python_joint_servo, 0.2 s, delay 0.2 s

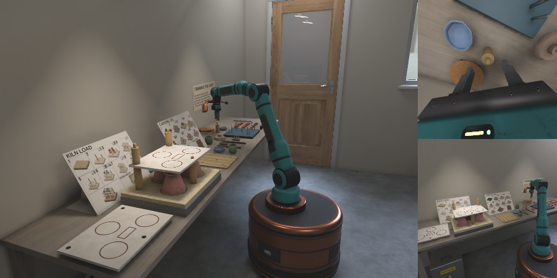R joints 60 24 75 0 80 -72, 483 -724 127, 0 0 -100, -22 98 0, 62. Base. Camera 533 1759 648, 1 -96 -27, -100 0 -3
arm.servo_j([1.045, 0.425, 1.315, 0.004, 1.398, -1.262])
arm.gripper.move(0.062)
base.move(0.000, 0.000, 0.000)

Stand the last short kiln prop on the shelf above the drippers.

arm.servo_j([1.045, 0.425, 1.342, 0.004, 1.372, -1.262])
